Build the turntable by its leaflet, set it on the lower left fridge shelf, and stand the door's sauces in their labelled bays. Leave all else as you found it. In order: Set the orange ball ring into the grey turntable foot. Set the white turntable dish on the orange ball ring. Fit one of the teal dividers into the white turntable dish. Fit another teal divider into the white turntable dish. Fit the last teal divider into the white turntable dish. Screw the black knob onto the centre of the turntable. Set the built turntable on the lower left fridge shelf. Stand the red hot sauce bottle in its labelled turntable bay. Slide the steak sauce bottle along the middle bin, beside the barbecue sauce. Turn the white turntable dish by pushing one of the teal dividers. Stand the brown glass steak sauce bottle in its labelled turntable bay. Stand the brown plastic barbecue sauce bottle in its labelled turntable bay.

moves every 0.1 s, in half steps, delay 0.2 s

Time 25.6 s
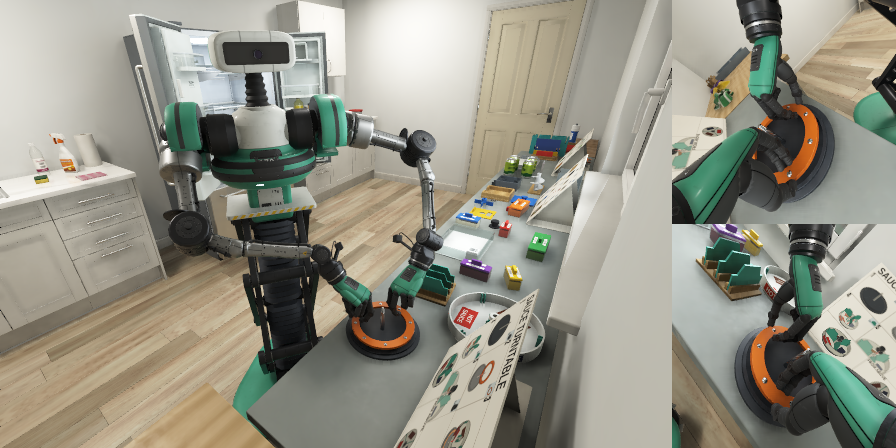C526 R510658423497600498594502467017t515530624i524562625m506562625r490543556l478542551e407586421 L540658428500600498576502565017t516471624i525438625m507439625r490457556l478458550e566558509

hold
hold
R500500500
hold
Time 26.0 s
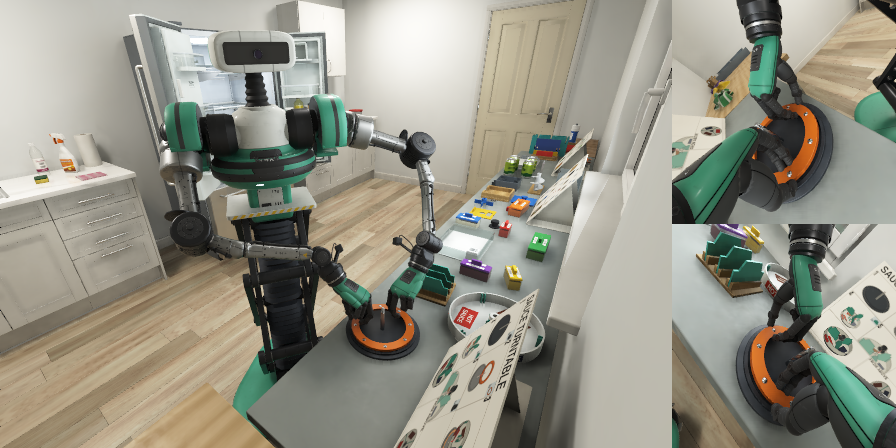C526 R510660423496600497594502467017t515530624i524562625m506562625r490543556l478542551e407587421 L540660428499600498576502565017t516471624i525438625m507439625r490457556l478458550e566559508

Rt500514496i499493498m500492497 L502500501t502485496i498507498m499509496
Rt500505499i500498499m500497499 Lt501495499i499502500m499503499
Rt500499500i500501500m500501500 Lt500501500i500499500m500499500
R499498502t500499500i500501500 Lt500501500
R499498502t500498500i500501500m500501500 Lt500502500i500499500m500499500
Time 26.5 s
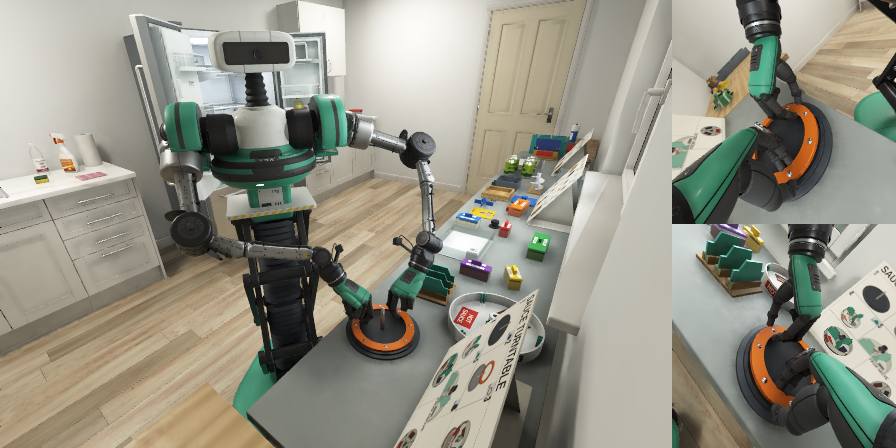C526 R510660423496600497594503467018t515529624i524562625m507563626r490543556l478542551e407587421 L540660428500600497576502565019t516471624i524437626m507437626r490457556l478458550e566559508

Rt500498500i500502500m500502500 Lt500502500i500498500m500498500
Lt500502500
Ri500502500m500503499r500498502l500499502 Lt499500500i500497499m500497499r500502504l500501503
Rt500501500r500498506l500499503 Lr500501504
